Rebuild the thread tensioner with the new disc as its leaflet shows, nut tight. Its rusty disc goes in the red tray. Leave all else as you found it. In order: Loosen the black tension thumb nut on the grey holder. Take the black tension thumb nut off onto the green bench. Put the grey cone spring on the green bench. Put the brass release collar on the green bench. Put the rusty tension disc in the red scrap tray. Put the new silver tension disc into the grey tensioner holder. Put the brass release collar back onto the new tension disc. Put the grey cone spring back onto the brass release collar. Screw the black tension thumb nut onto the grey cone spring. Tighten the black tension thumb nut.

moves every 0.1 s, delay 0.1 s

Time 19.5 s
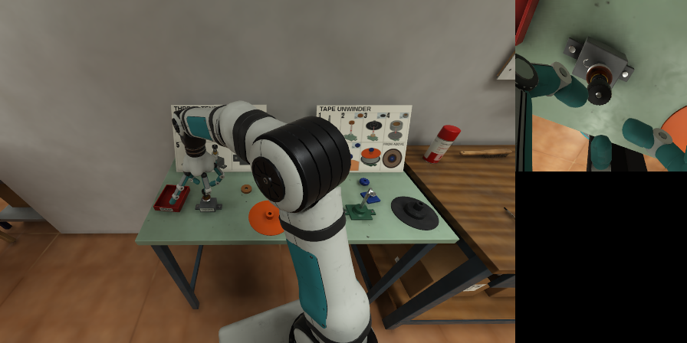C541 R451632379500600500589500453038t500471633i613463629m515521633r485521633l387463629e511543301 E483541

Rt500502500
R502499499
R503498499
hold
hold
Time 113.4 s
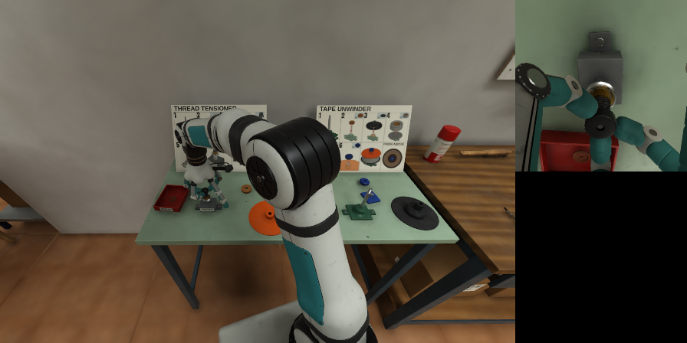C541 R450641380500600500413500451021t500481632i598468641m510515633r489515632l404469643e509544303 E483541

R501499499500552500500
R501498499500551500500i497501502
R502498499500551500500
R502499499500552501500
R501499499500552501500
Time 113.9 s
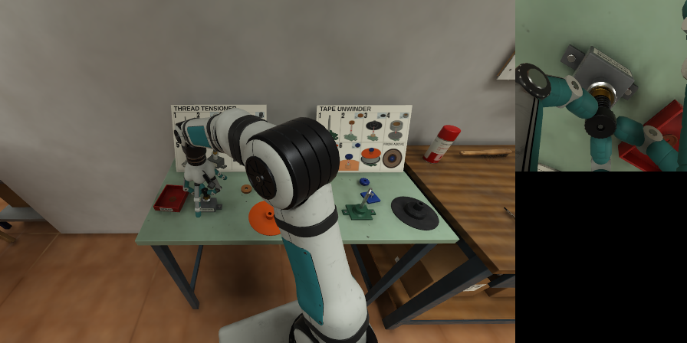C541 R450641380500600500410500544021t500482632i593470644m510515633r489515632l405469643e509545303 E483541

R501498499500552500500
R501498499500551500500i501499499
R501498499500551500500
R501498499500552500500
R501499499500552500500i499500500r501497498
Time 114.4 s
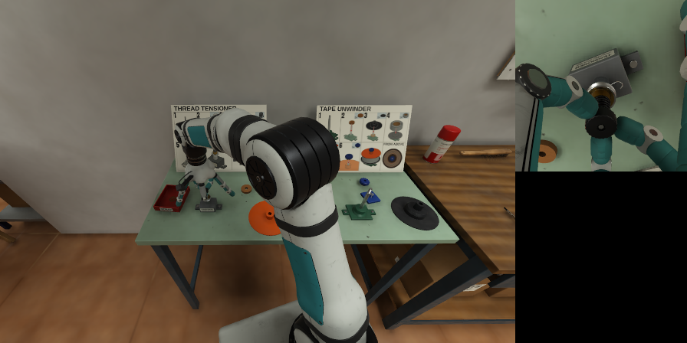C541 R450641380500600500486500599021t500482632i593470644m511515633r489515632l405469643e509545303 E483541

R501498499500552500500
R501498499501551500500i498501501
R501498499501551500500i497501501
R501498499500552501500
R501498499500552501500
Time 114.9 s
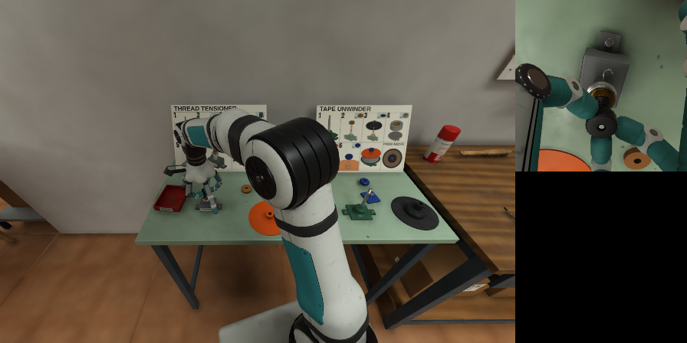C541 R450641380500600500580500560021t500482632i590471645m511515633r489515632l405469643e509545303 E483541

R501498499500552500500
R501498499500551500500
R501499499500551500500
R501498499500552500500
R501498499500545500500
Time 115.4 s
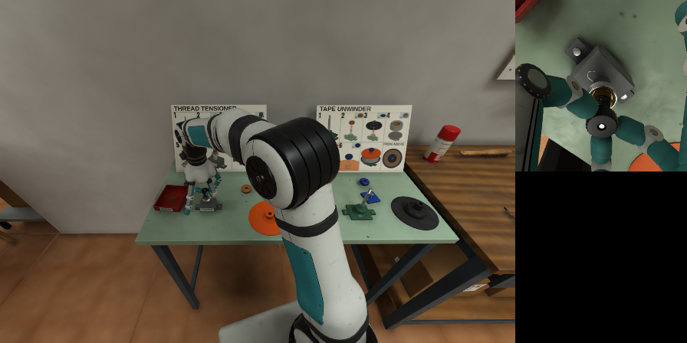C541 R450641380500600500597500477021t500482632i589471645m511515633r489515632l405469643e509545303 E483541

R501498499501526500500
hold
Rr500498499
Rt500503498i502500499
Rt500502498i501500500m498498498r500499499l496499498
R501498499500499500500t500501500m500499500r500499500l499500499
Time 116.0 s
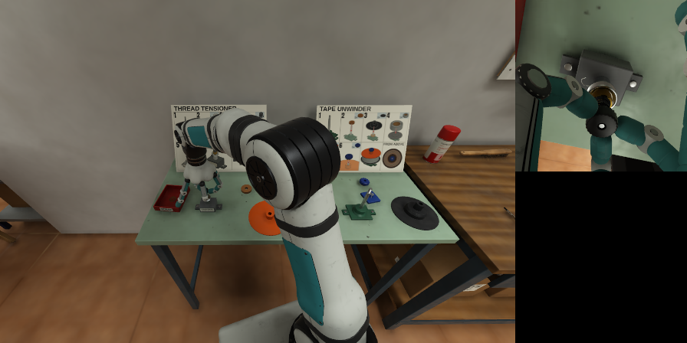C541 R450641380500600500579500439021t500482632i590471645m511515633r489515632l405469643e509544303 E483541

R501499499500498500500t500499500i499500500m500501500r500501500l501500500
R501499500500498500500m500501500
R502499500500492500500i499500500m501501500r499501500l503501502
R502499499500473500500t500499500r499501500l501500501
R501499499500456500500t500496500i504499498m503503500r498503500l499500500
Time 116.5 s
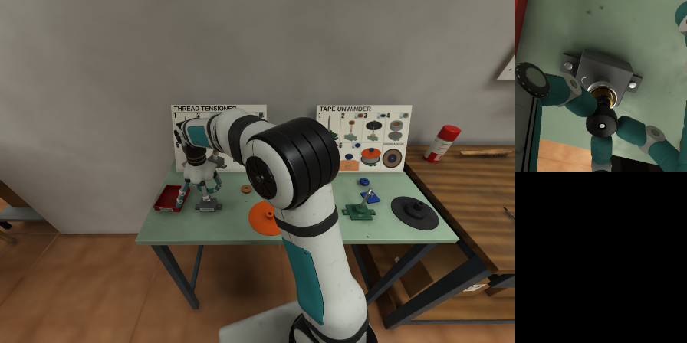C541 R450641380500600500583500444024t500480633i589471645m512516634r489516632l406469643e509545303 E483541

R501500499500449500500r498502500l497499498
R501500500500449500500i508497496m501502499l493498495
R502499500500449500500i513495492r499501500l493498495
R502499499500448500500i514495491l487496491
R501499499500448500500i513496491
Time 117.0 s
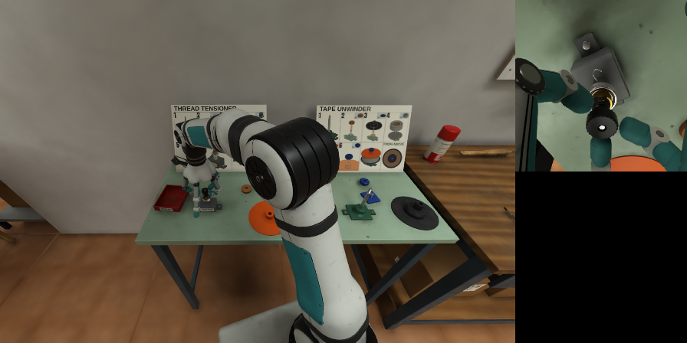C541 R450641380500600500595500530030t500477633i597468640m514519633r487518632l403468642e509545303 E483541

R501499499500448500500i508498494l492498494
R501499500500448500500i506499495l491497492
R501499500500449500500i503499497l493498494
R501499500500449500500l494498495
R501499499500448500500
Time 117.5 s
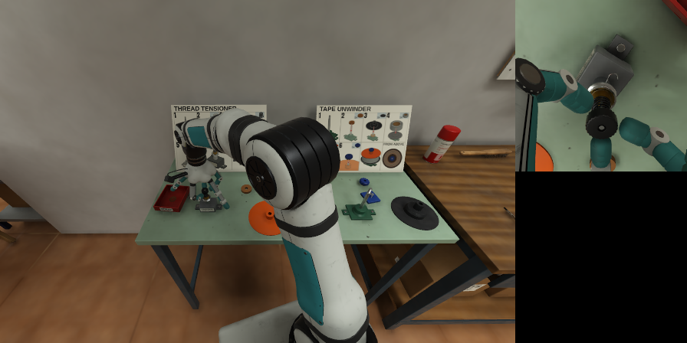C541 R450641380500600500529500596031t500476633i612464630m514519633r486519632l391465633e509544303 E483541

R501499499500448500500
R501499499500449500500l498499498
R502499499500449500500
R502499499500448500500
R501498500500448500500
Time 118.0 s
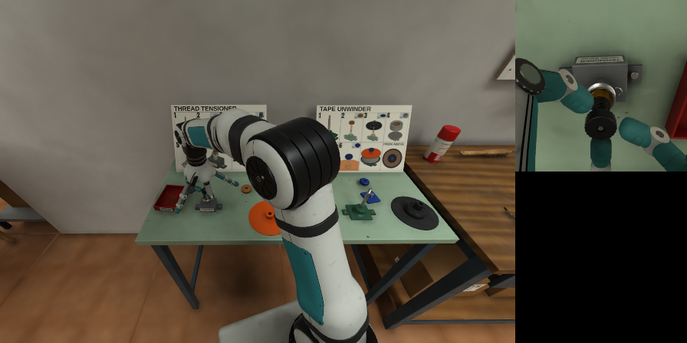C541 R450641380500600500437500578031t500476633i612463629m514519633r486519632l388464630e509544303 E483541

R501498500500449500500
R501499499500449500500
R501499499500448500500
R501499499500448500500
R501499500500448500500
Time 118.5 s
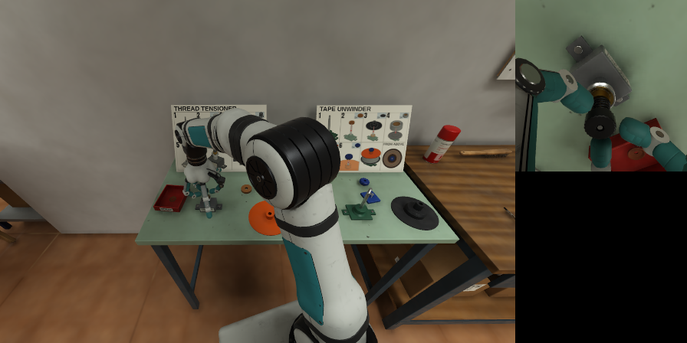C541 R450641380500600500400500491031t500476633i612463629m514519633r486519632l387463629e509544303 E483541

R501499500501449500500
R501499499501449500500
R501499499500448500500
R502499499500448500500
R502499500500449500500
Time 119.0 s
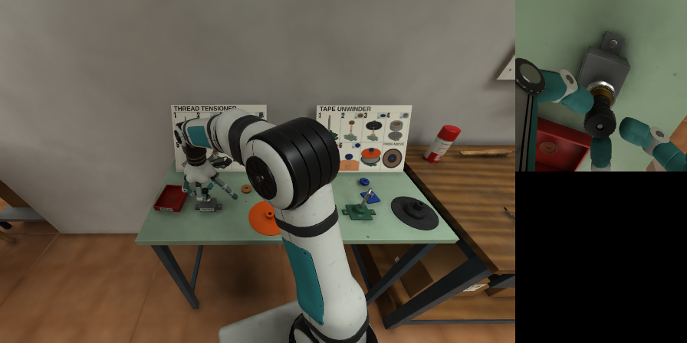C541 R450641380500600500452500413031t500476633i612463629m514519633r486519632l387463629e509545303 E483541

R501499499500449500500
R501499499500450500500t500501500m499499500
R501499499500466501500t500505500m497497500r502497500
Rt500505500m497496500r503496500
R501499500500500500500t500505500m497496500
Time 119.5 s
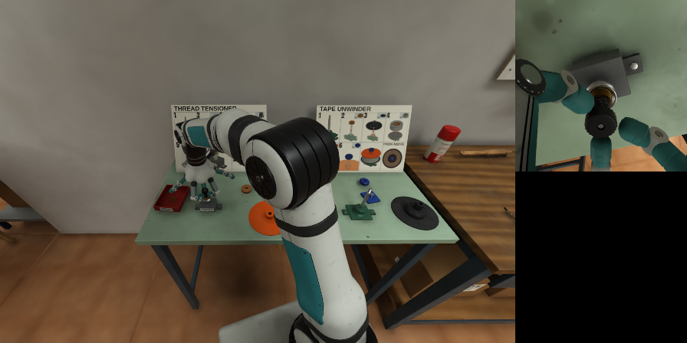C541 R450641380500600500535500406028t500478633i612463629m513518633r487518632l387463629e509545303 E483541

Rt500500499m497496500r503496500
R501499499500502500500t500501499m499499499r500500499
R502499499500504500500t500503497i497501503m499498497r501499498l502501502
R501499500500519500500t500505497i494502505m498498497r501498498l506502505
R501499500500539500500i494502505l507503506
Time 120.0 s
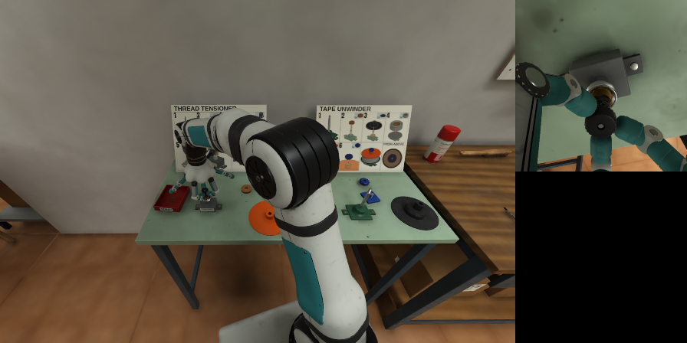C541 R450641380500600500533500406022t500481633i612463630m511515633r489515632l388463629e509545303 E483541

R501498499501549500500i494502505l506502505
R502498499501551500500i494502505m498497498l506502505
R501498499500552500500t500503498i494502504l506502505
R501498499500552500500i494502504l506502504
R501499499500551500500i494502504
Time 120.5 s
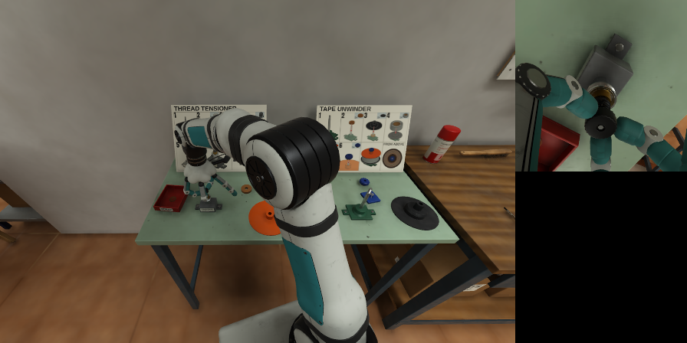C541 R450641380500600500450500413021t500482632i602467638m511515632r489515632l397467638e509545303 E483541

R501498499500551501500i493502504
R502498499500552501500i493502504l505501503
R502498499500552500500i494502503l506502503
R501498499500551500500i495502503
R501499499500551500500
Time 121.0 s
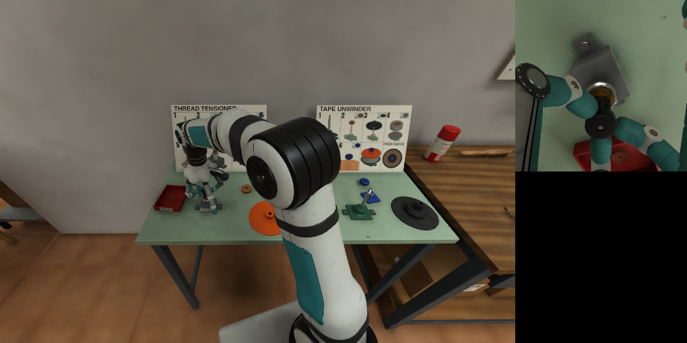C541 R450641380500600500400500492021t500482632i593470643m510515632r489515632l405469642e509544303 E483541

R501498499500552500500r502497498l504501502
R501498499500552500500
R501498499500552500500
R501498499500551500500
R501498499500551501500
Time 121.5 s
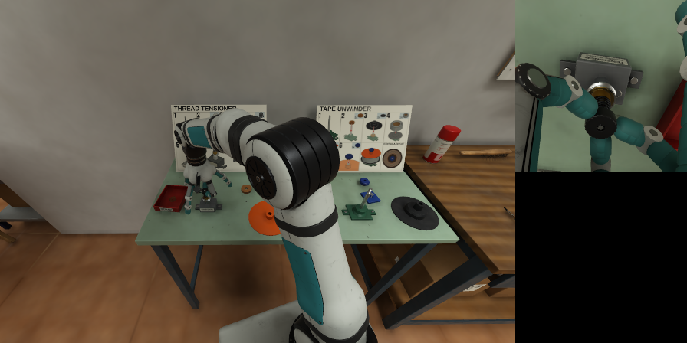C541 R450641380500600500437500578021t500482632i590471645m510515632r489515632l410471645e509545303 E483541

R501498499500552501500
R502498499500552500500
R501498499500551500500
R501498499500551500500
R501498499500552500500
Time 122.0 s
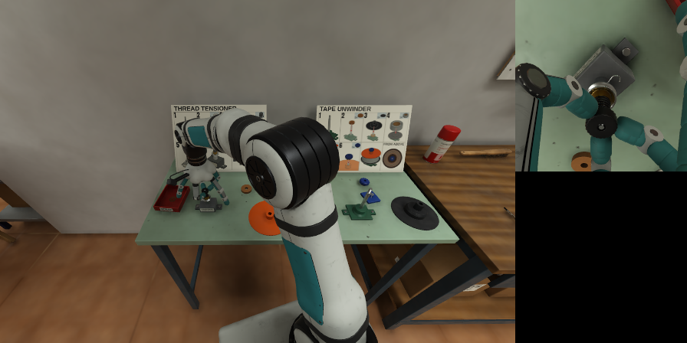C541 R450641380500600500529500596021t500482632i590471645m511515632r489515632l410471645e509545303 E483541

R501498499500552500500
R501498499501552500500
R501498499501552500500
R501498499500551501500
R501498499500551501500
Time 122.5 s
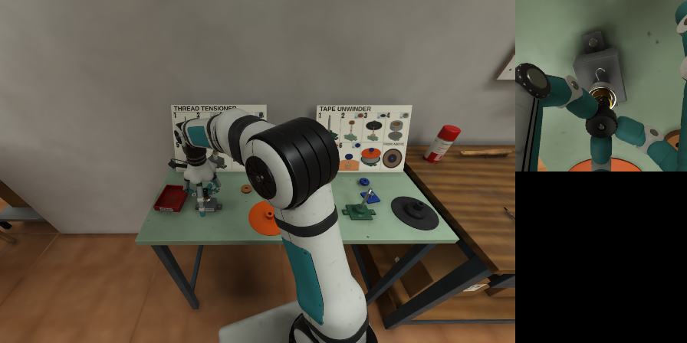C541 R450641380500600500595500530021t500482632i590471645m511515632r489515632l410471645e509545303 E483541

R501498499500552500500
R501498499500552500500
R501498499500542500500
R501498499500521500500
hold
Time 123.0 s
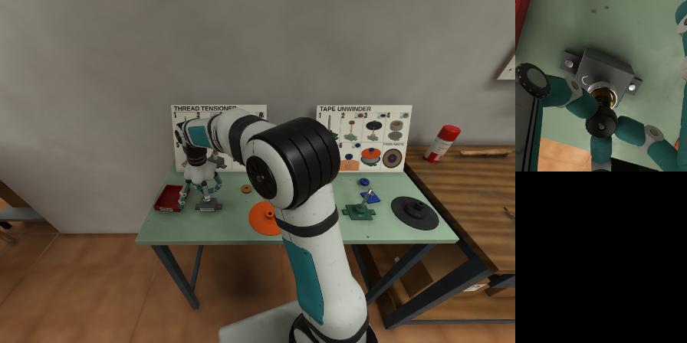C541 R450641380500600500582500442021t500482632i590471645m511515632r489515632l410471645e509544303 E483541

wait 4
R501497499
hold
hold
Rt500503499r501498498
R501498499500499500500t500501499m499499499r500499499
R501498499500498500500t500500499m500501500r500501500
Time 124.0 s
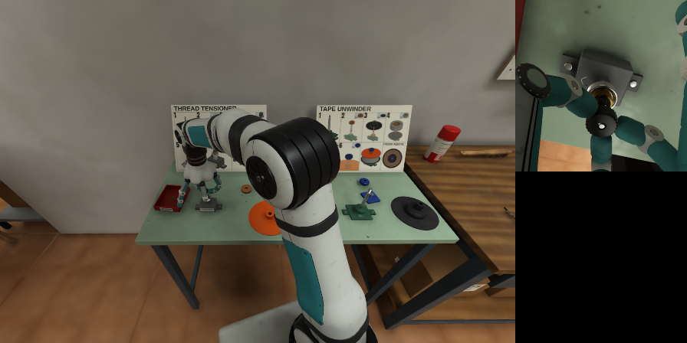C541 R450641380500600500579500439021t500481633i590471645m511515633r489515632l410471645e509544303 E483541

R501498499500494500500t500499499
R501498499500477500500m501501500r499501500
R501499500500459500500t500499500r499501500
R502500500501450500500t500497500m502502499r498502500
R502500500500448500500t500497500m502502499r498502500
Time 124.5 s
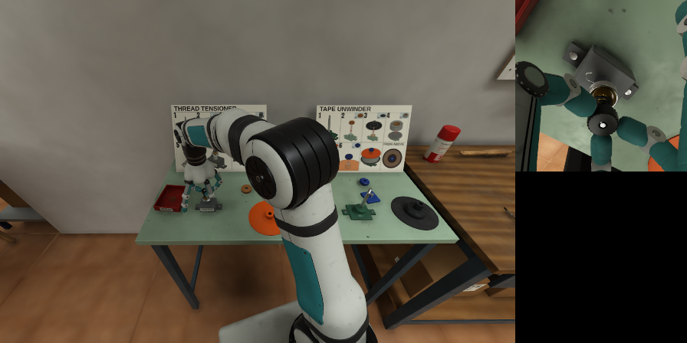C541 R450641380500600500598500478025t500480632i590471645m512517633r488516632l410471645e509545303 E483541

R501499499500448500500i505498497l495498497
R501499499500449500500t500499500i513496492r499501500l487496492
R501499499500449500500i513496492l485495491
R501499499500448500500i513496491l485495490
R501499500500448501500i511496492r499501500l489497492
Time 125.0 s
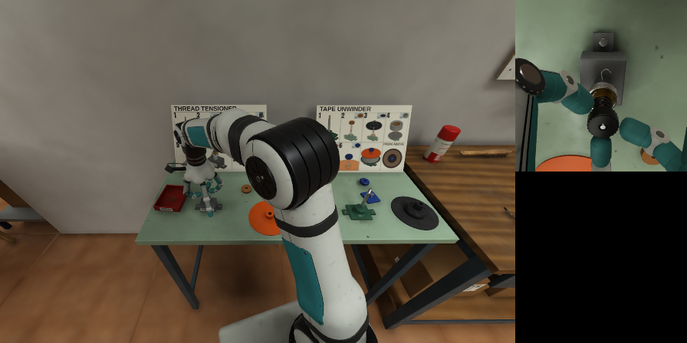C541 R450641380500600500573500568030t500477632i601467638m514519632r487518632l397466637e509544303 E483541

R502499500500449500500i509497493l493498494
R502499499500449500500i506498495l496499496
R501499499500448500500
R501499500500448500500l496499496
R501499500500448500500i501500499l498499498
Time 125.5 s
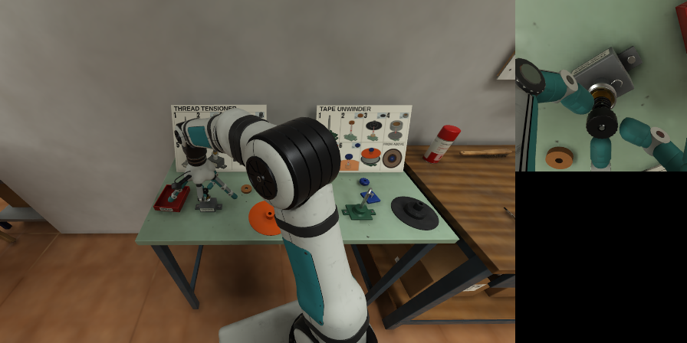C541 R450641380500600500475500597031t500477632i612463630m514519632r486519632l391465633e509544303 E483541

R501499499500449500500
R501499499500449500500l497499498
R501499499500448500500l496499496
R501499499500448500500i502499498l497499497
R502499499500449500500
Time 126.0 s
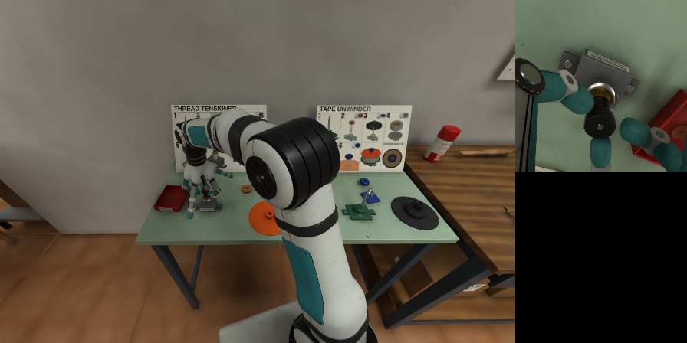C541 R450641380500600500409500542031t500477632i611464631m514519632r486519632l389464630e509544303 E483541

R501499500500449500500
R501499500500448500500
R501499499500448500500
R501499499501448500500
R501498499501448500500
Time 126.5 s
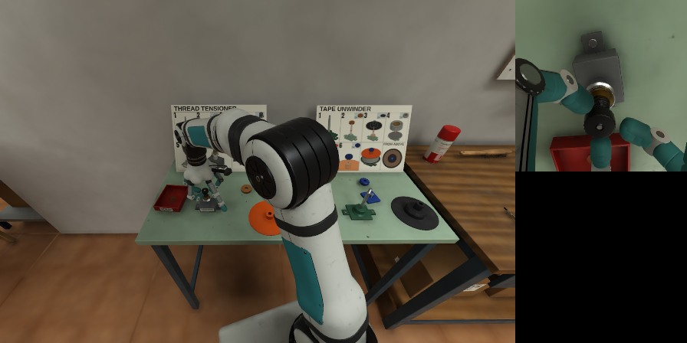C541 R450641380500600500414500449031t500477632i613463629m514519632r486519632l387463629e509545303 E483541

R502498499500449500500
R502499500500449500500
R501500500500448500500
R501499499500448500500
R501499499500449500500
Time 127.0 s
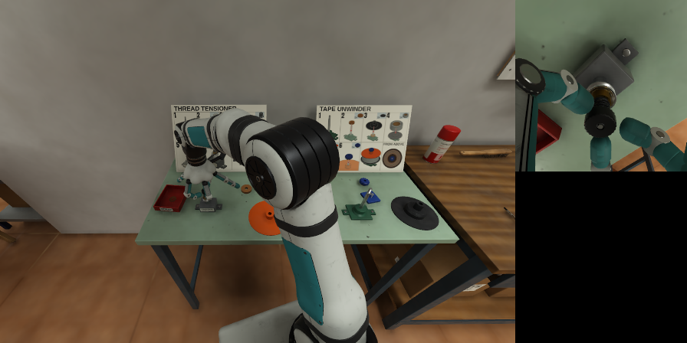C541 R450641380500600500494500400031t500477632i613463629m514519632r486519632l387463629e509545303 E483541

R501499499500463501500t500504500m498498500r502498500
R501499500500484501500t500505500m497497500r503497500
R502498500500498500500m497497500
R502499499500502500500t500499500m497496500r503496500
R501499499500503500500t500499500
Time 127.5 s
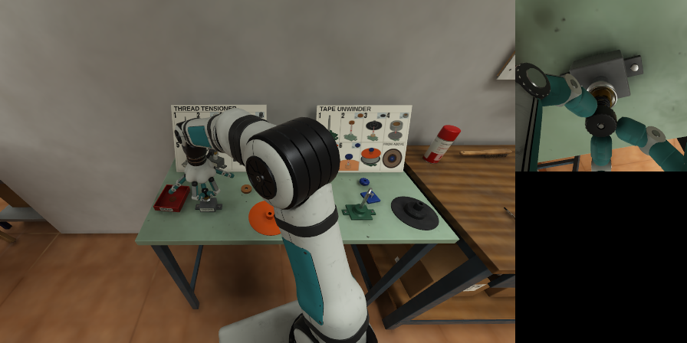C541 R450641380500600500536500407023t500481633i613463629m512516632r488516632l387463629e509545303 E483541

R501499499500503500500t500501499m501500500r499500500
R501499499500515500500t500504498i498501501m499500499r500500499l502501502
R501499500500535500500t500506497i495502505m498498498r501498498l506502505
R501499499500548500500t500505498i492503507l506502505
R501499499500551500500i493502506m498497498l506502505
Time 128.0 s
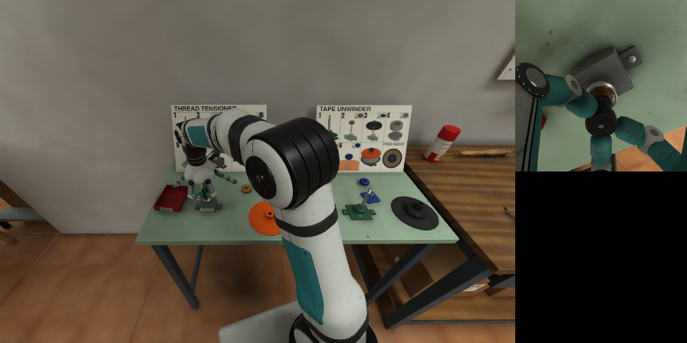C541 R450641380500600500500500400021t500481632i609465633m511515632r489515632l391464632e509545303 E483541

R501499499500551500500i494502505l506502505
R502499499500552500500i495501504l506502505
R502499499500552500500l506502504
R501499499500551500500r502498499l506502504
R501499499500551500500r502498498l507502504
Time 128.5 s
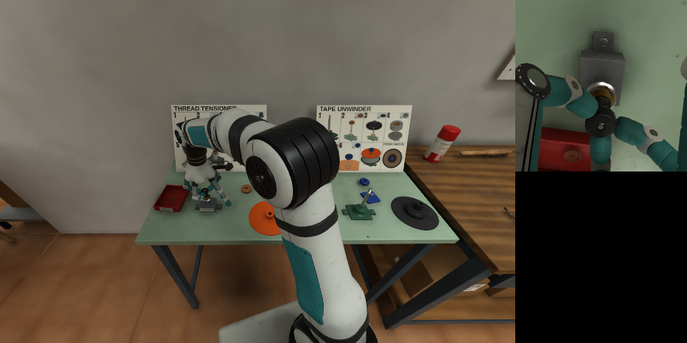C541 R450641380500600500418500443021t500482632i601467639m511515632r489515632l400467639e509545303 E483541

R501499498500552500500i499501501l507502504
R501499498500552500500
R501498499500551500500l505502503
R501498499500551500500
R501499499500552500500
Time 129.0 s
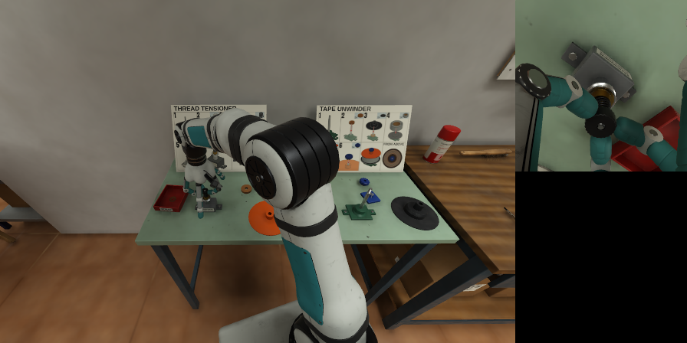C541 R450641380500600500407500536021t500482632i600468640m510515632r489515632l408470644e509545303 E483541

R501499499500552500500
R501498499500552500500
R501498499501551500500
R501499499501551500500
R501499499500552501500
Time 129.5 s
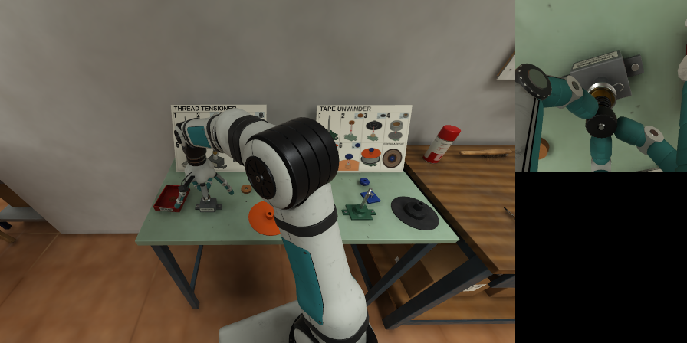C541 R450641380501600500477500597021t500482632i600468640m511515632r489515632l410471645e509545303 E483541

R501498499500552501500
R501498499500551500500
R501499499500551500500
R501499499500552500500
R501498499500552500500m497497497r502497498
